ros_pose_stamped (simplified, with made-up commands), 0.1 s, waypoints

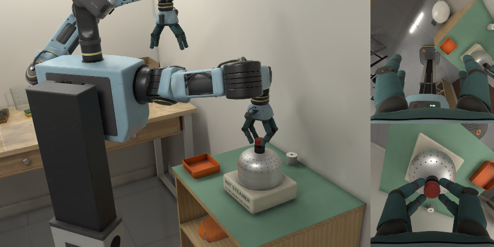R 291 -463 225, 0 0 -100, 19 98 0, 25, tips 19 -21 132, 19 21 131, -19 21 131, -19 -21 131. L 473 -46 495, 0 0 -100, 0 -100 0, 112, tips 19 66 131, 19 -66 131, -19 -66 131, -19 66 131. Base. Camera -893 -774 813, 82 41 -39, 42 -91 -6
right_pose: {position: {x: 0.2910, y: -0.4629, z: 0.2249}, orientation: {x: -0.097, y: -0.995, z: 0.001, w: 0.001}}
right_gripper: {position: 0.0251}
right_thumb: {thumb_x: 0.0186, thumb_y: -0.0206, thumb_z: 0.1315}
right_index: {index_x: 0.0186, index_y: 0.0206, index_z: 0.1307}
right_middle: {middle_x: -0.0186, middle_y: 0.0208, middle_z: 0.1311}
right_ring: {ring_x: -0.0186, ring_y: -0.0207, ring_z: 0.1308}
left_pose: {position: {x: 0.4731, y: -0.0458, z: 0.4950}, orientation: {x: -1.000, y: 0.000, z: 0.001, w: 0.001}}
left_gripper: {position: 0.1117}
left_thumb: {thumb_x: 0.0186, thumb_y: 0.0661, thumb_z: 0.1310}
left_index: {index_x: 0.0186, index_y: -0.0661, index_z: 0.1310}
left_middle: {middle_x: -0.0186, middle_y: -0.0661, middle_z: 0.1310}
left_ring: {ring_x: -0.0186, ring_y: 0.0661, ring_z: 0.1310}
base: {forward: 0.0000, left: 0.0000, turn_left: 0.000}

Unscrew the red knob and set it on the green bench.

right_pose: {position: {x: 0.2914, y: -0.4635, z: 0.2250}, orientation: {x: -0.088, y: -0.996, z: 0.000, w: 0.001}}
right_gripper: {position: 0.0225}
right_thumb: {thumb_x: 0.0186, thumb_y: -0.0176, thumb_z: 0.1311}
right_index: {index_x: 0.0186, index_y: 0.0181, index_z: 0.1308}
right_middle: {middle_x: -0.0186, middle_y: 0.0177, middle_z: 0.1310}
right_ring: {ring_x: -0.0186, ring_y: -0.0182, ring_z: 0.1308}
left_pose: {position: {x: 0.4735, y: -0.0451, z: 0.4950}, orientation: {x: -1.000, y: 0.000, z: 0.001, w: 0.000}}
base: {forward: 0.0001, left: 0.0002, turn_left: 0.000}
